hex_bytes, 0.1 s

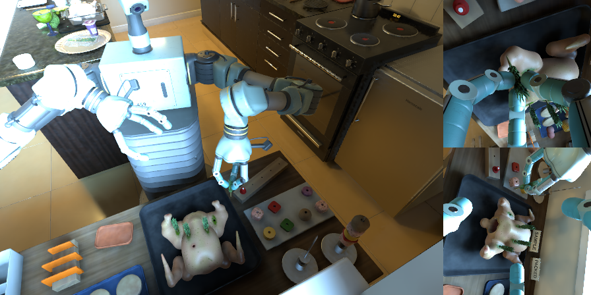R -188 458 462, 77 62 -17, 17 -45 -88, 100, tips 0 -58 147, 50 29 147, -50 29 147. L 5 580 399, -9 95 -30, 66 -17 -73, 9, tips 0 13 146, 10 -6 146, -11 -6 146. Base. Camera 739, -3 74 68, 100 4 0

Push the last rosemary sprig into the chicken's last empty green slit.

8008008008008008004B580080080080080080080080080070582A84880081D807FFF800800800800800800800800800800800800
